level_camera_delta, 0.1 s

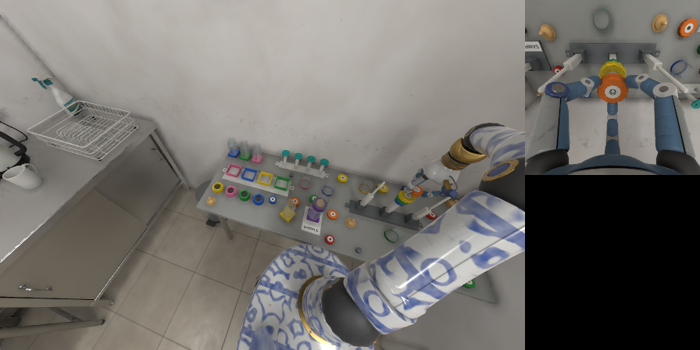R 576 557 345, 0 100 0, -67 0 74, 41, tips 0 -28 146, 24 14 146, -25 15 146. Base. Camera 1591, 0 80 59, 100 0 0

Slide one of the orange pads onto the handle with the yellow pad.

R499522500500500500485t500508497i489493496m511494496 B500500500
